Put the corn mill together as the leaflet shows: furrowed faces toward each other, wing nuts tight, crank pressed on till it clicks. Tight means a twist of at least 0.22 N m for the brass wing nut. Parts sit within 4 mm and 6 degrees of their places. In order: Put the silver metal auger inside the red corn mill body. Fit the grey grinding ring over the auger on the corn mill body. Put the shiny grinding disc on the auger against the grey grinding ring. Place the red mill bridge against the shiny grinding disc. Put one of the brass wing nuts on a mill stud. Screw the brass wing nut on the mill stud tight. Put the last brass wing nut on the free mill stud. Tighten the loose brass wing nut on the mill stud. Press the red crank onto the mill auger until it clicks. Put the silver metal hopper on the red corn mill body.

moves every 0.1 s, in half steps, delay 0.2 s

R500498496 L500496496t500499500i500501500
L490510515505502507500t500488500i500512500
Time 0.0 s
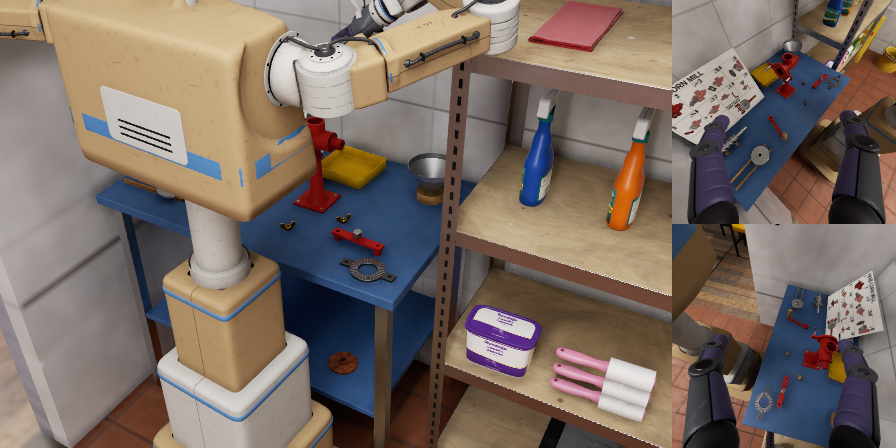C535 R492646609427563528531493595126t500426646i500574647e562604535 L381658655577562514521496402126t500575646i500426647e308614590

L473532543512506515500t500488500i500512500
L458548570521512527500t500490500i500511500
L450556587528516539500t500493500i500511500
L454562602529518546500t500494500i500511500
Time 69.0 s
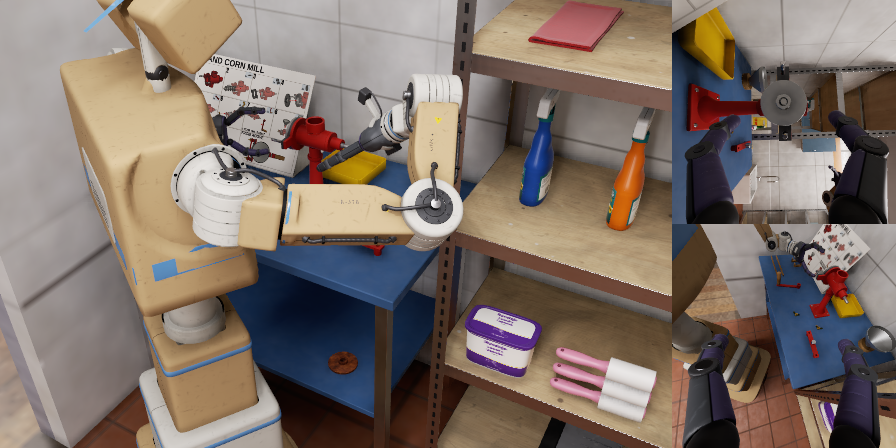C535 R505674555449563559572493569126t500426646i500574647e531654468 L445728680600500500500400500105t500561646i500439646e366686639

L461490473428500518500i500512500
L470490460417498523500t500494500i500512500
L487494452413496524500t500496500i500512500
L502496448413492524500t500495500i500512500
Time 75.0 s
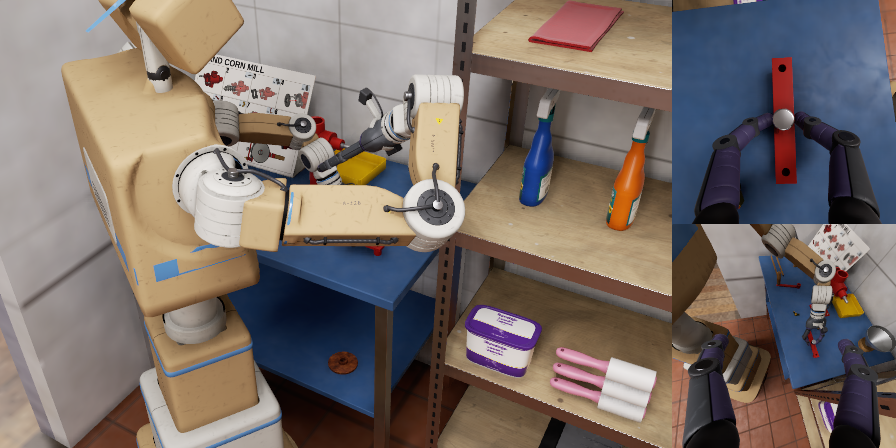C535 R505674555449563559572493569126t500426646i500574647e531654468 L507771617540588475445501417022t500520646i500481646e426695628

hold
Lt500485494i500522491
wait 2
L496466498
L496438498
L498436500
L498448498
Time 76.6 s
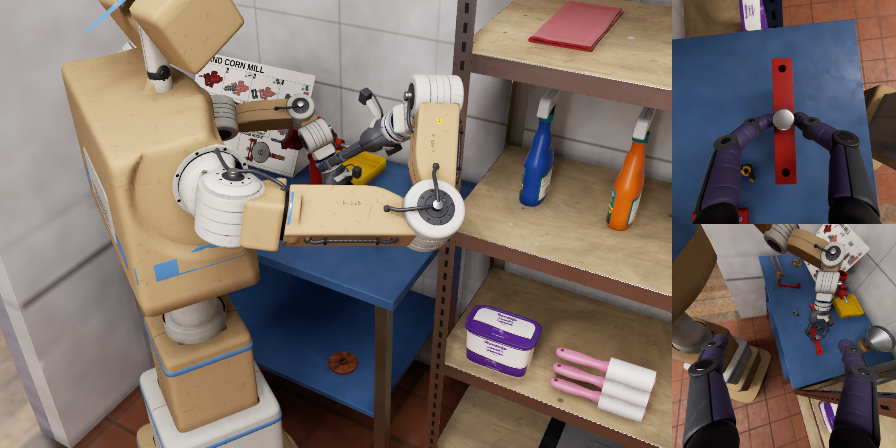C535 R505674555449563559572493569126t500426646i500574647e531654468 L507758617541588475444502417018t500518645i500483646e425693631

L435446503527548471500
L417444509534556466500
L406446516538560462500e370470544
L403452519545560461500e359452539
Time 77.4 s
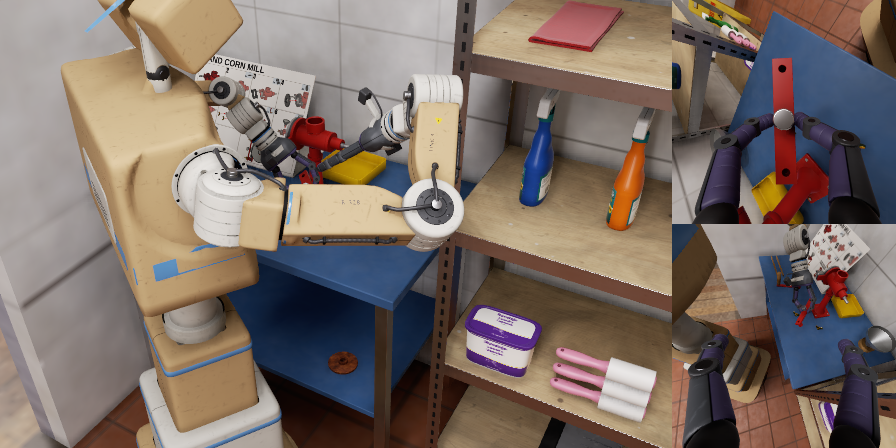C535 R505674555449563559572493569126t500426646i500574647e531654468 L476737623564574479423564493018t500518645i500483646e381684645

L449480523535534476500
L455484521530528479500
L462488520528524481500
Re500500502 L466488516528522481500e560384539
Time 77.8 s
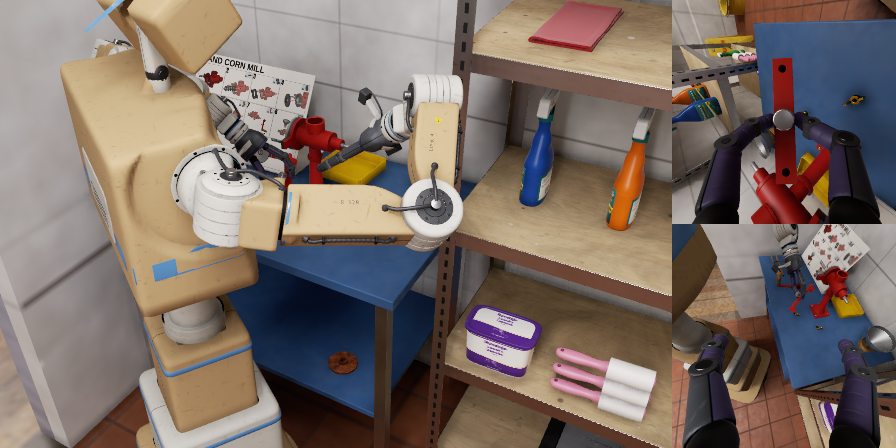C535 R505674555449563559572493569126t500426646i500574647e531654468 L463733629572567479440574532018t500518645i500483646e363664649

L468488515528522481500e560420525
L461486526534522480500e531452510
L456488529541524476500e514476504
L451488541554532470500e496494498
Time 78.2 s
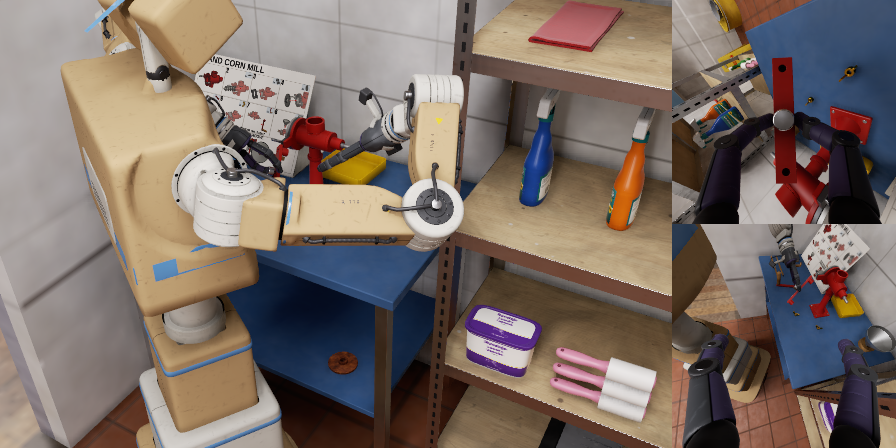C535 R505675555449563559572493569126t500426646i500574647e531654468 L456731633577561480459571557018t500518645i500483646e372642655

L446490552564538465500e486512496
L449492559572538464500
L455496561576534464500
L465500564578530464500
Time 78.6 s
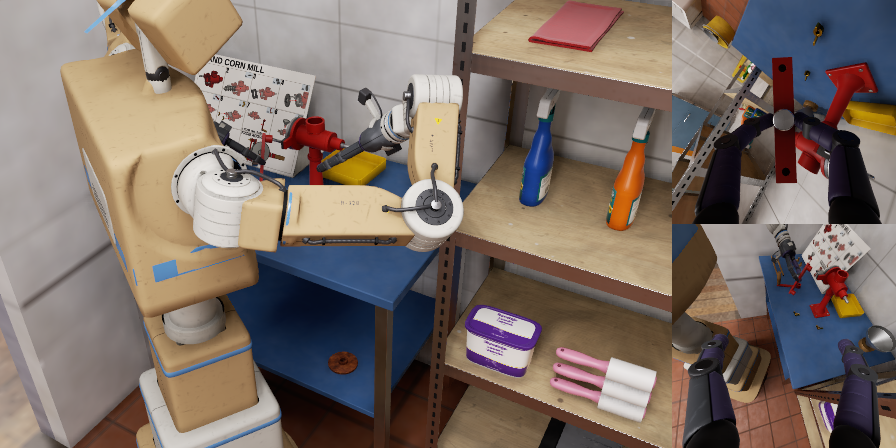C535 R505674555449563559572493569126t500426646i500574647e531654468 L446729644585550482491546589018t500518645i500483646e373639655

L471502565578528466500
L481506566580524467500
L488508569582520467500
L496510570584516469500
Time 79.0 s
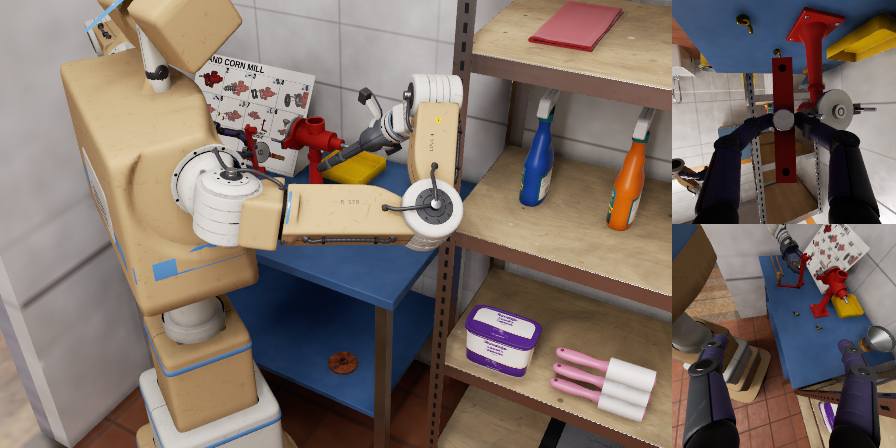C535 R505674555449563559572493569126t500426646i500574647e531654468 L439729658593535486519488597018t500518645i500483646e364649652

L504512569584514471500
L515512564582510473500
L522510557573504476500
L527508549569502479500
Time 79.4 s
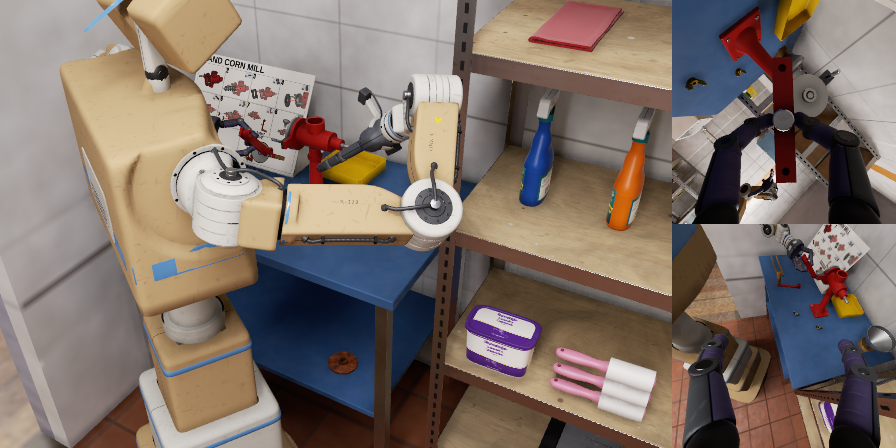C535 R505674555449563559572493569126t500426646i500574647e531654468 L439732674598519490520429568018t500518645i500483646e359670644

L532508542564500481500
L531504528554498484500
L530500517546498487500
L525496509535496492500
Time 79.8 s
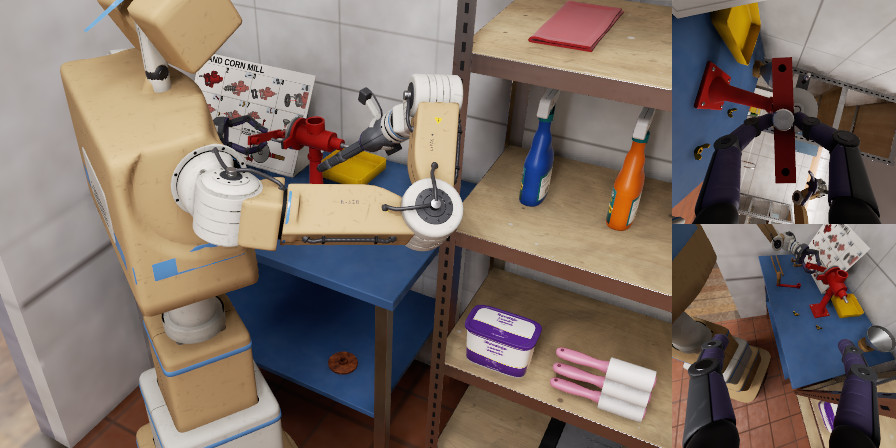C535 R505674555449563559572493569126t500426646i500574647e531654468 L446735684600506494507403525018t500518645i500483646e372689639

L518494504523496494500
L508494501514498498500
L504496498
L500494496502500498500
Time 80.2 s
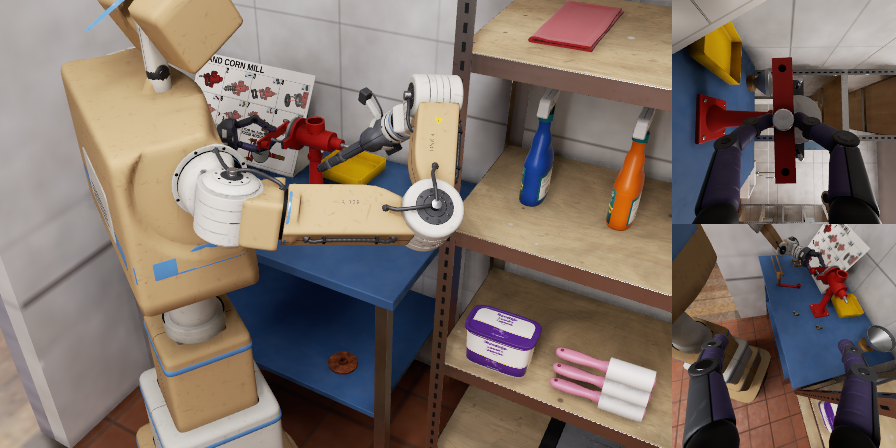C535 R505674555449563559572493569126t500426646i500574647e531654468 L451735687600501497501400502018t500518645i500483646e382695637

L500494496
hold
hold
hold
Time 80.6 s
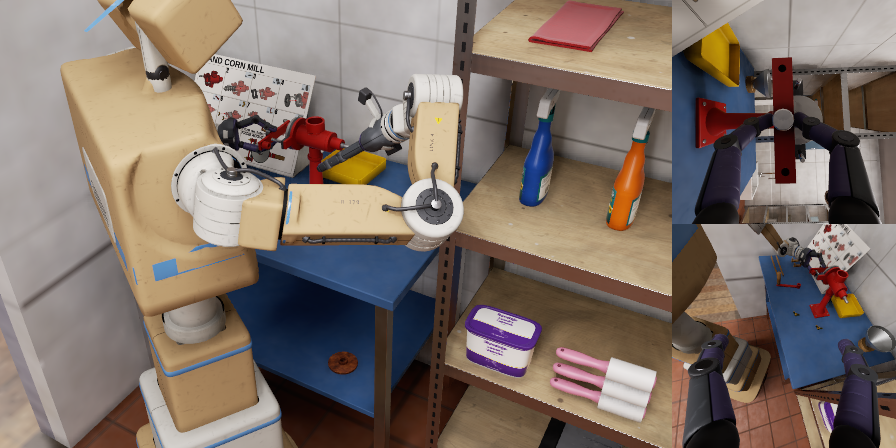C535 R505674555449563559572493569126t500426646i500574647e531654468 L451735687600500497500400500018t500518645i500483646e384695637

hold
L498494496
L499494494
hold
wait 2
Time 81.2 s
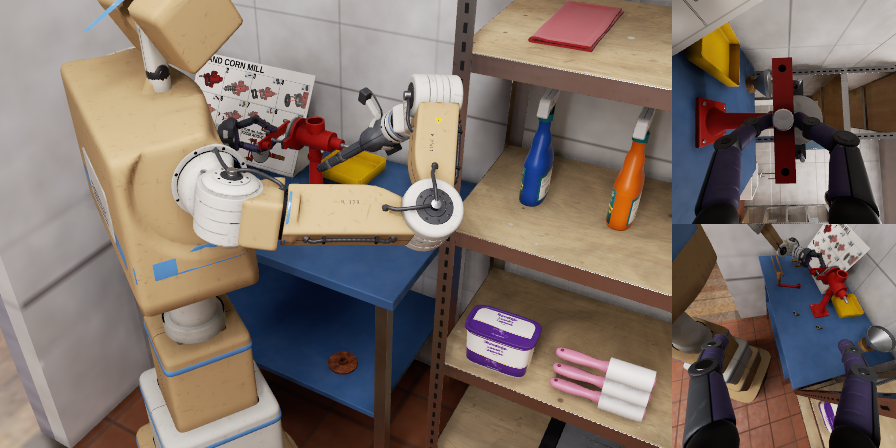C535 R505674555449563559572493569126t500426646i500574647e531654468 L451735687600500497500400500018t500518645i500483646e383695637

L503482494502500502500
L505470492502502502500
L503466490502502502500
L505468491502502502500
L505478491
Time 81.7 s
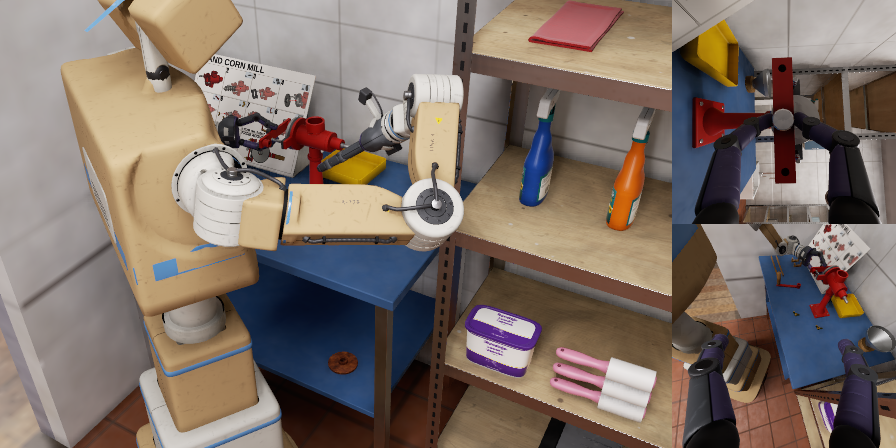C535 R505674555449563559572493569126t500426646i500574647e531654468 L452732686600501496501400500018t500518645i500483646e380693638

L505488491
L505494491
L505494492
hold
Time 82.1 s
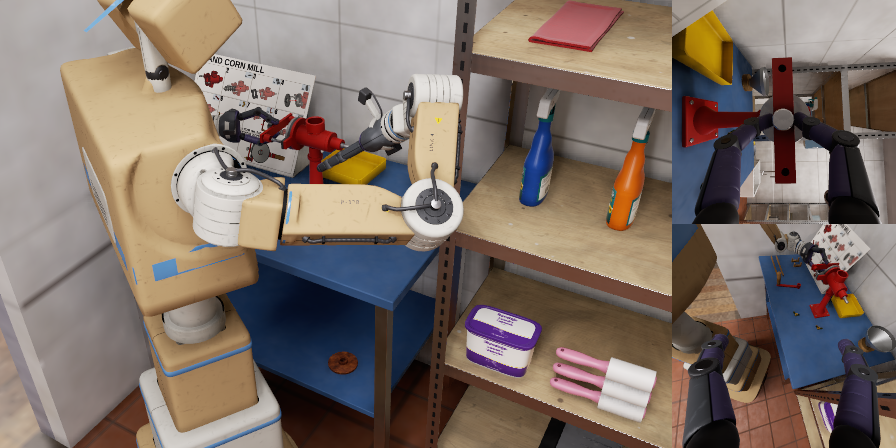C535 R505674555449563559572493569126t500426646i500574647e531654468 L453728685600502495502400499018t500518645i500483646e375688641

L500494496
L499494494
L499496494
L500498496
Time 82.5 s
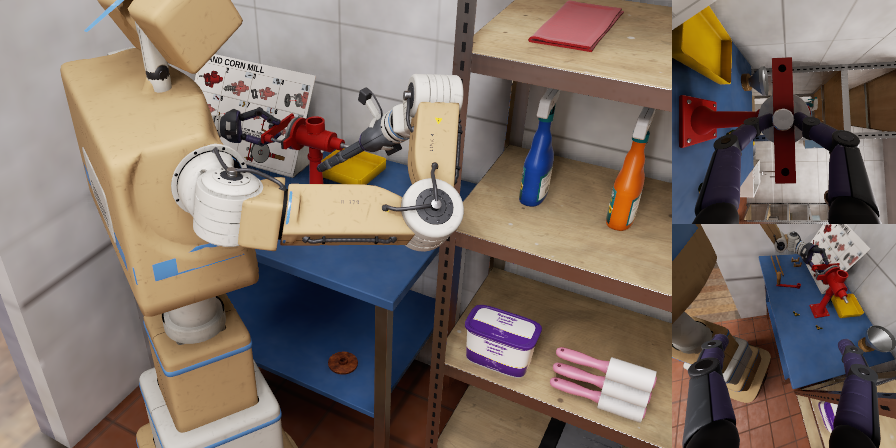C535 R505674555449563559572493569126t500426646i500574647e531654468 L454728684600502495502400499018t500518645i500483646e375688641

L502498498
L502494498
L502492496
hold
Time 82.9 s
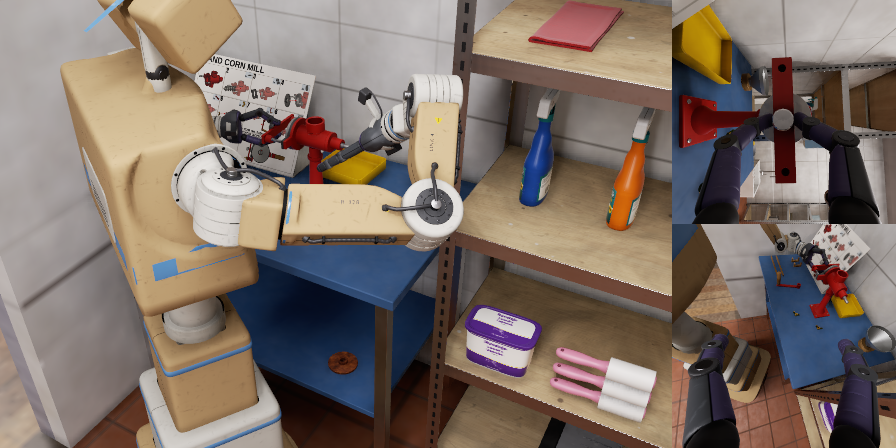C535 R505674555449563559572493569126t500426646i500574647e531654468 L454728684600502495502400499018t500518645i500483646e376688641

L501496494
L501496494
L501496494
L500494496
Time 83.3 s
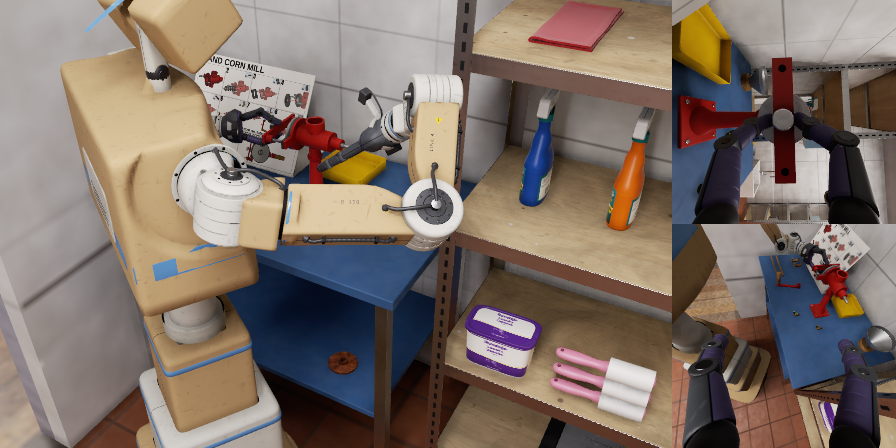C535 R505674555449563559572493569126t500426646i500574647e531654468 L455728684600502495502400499018t500517645i500483646e375688641

hold
hold
hold
L511496491
L520496486
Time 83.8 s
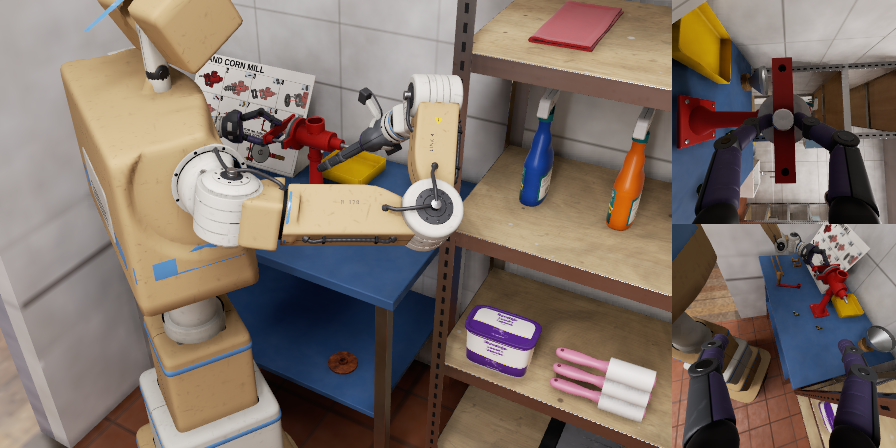C535 R505674555449563559572493569126t500426646i500574647e531654468 L455728684600502495502400499018t500517645i500483646e375687641

L520494484
L513494487
L507496493500500502500
L500496496
